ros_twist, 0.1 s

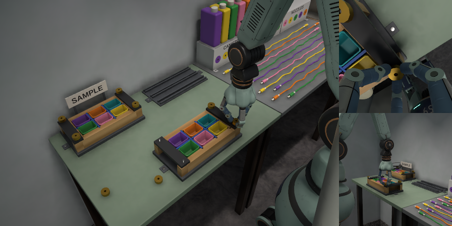R 283 -36 860, 0 -1 -100, -92 -39 1, 18, tips 0 -17 146, 16 7 146, -13 11 146. Base. Camera -93 534 1496, 59 -46 -67, -65 -76 -5

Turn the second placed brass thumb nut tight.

twist: {linear: {x: 0.003, y: 0.002, z: -0.001}, angular: {x: -0.03, y: 0.00, z: -0.51}}
gripper: {position: 0.022}
thumb: {thumb_x: 0.000, thumb_y: 0.000, thumb_z: 0.000}
index: {index_x: 0.000, index_y: 0.000, index_z: 0.000}
middle: {middle_x: 0.000, middle_y: 0.000, middle_z: 0.000}
cmd_vel: {linear: {x: 0.000, y: 0.000}, angular: {z: 0.00}}
